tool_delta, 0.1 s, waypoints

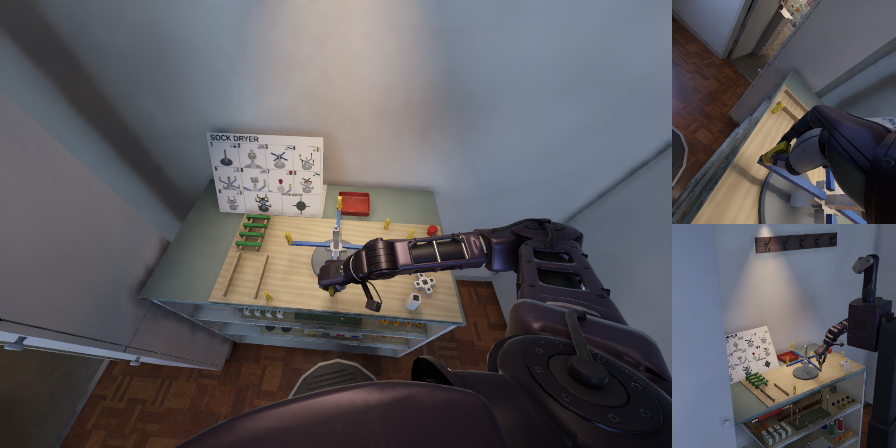R -13 562 211, -2 100 5, -99 -3 12, 2, tips 13 29 104, 14 48 105, 5 38 53, -9 36 47, -18 35 43. Base. Camera 709, 0 80 60, 100 0 0

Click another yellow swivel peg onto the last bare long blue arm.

R502499513500500500498t501512496i502489496m500500500r500500500l500500500 B500499500
